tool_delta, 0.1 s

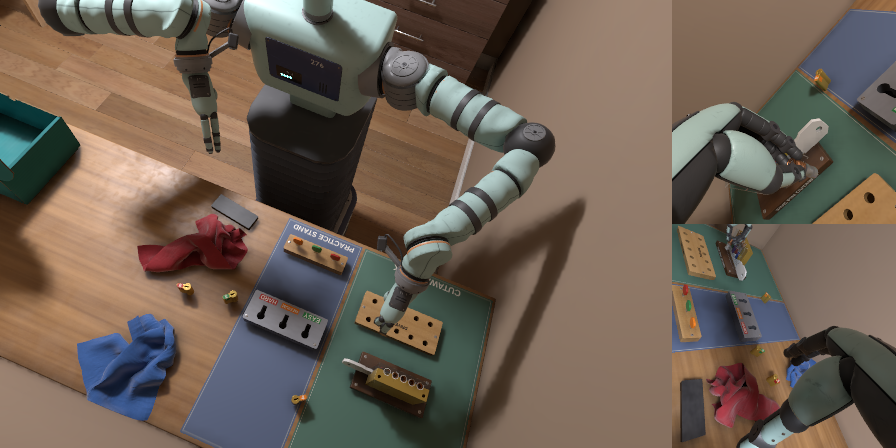R -165 670 541, 0 100 0, 22 0 -98, 81, tips 13 -10 103, 18 89 104, 3 90 105. L 201 827 211, 0 100 0, 36 0 93, 3, tips 13 -31 105, 20 -47 105, 5 -48 106. Base. Camera 975, 11 89 45, 99 -12 0

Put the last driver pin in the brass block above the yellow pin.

R500501500 L481463479500500500497t500488496i499505498m500507497 B500500500
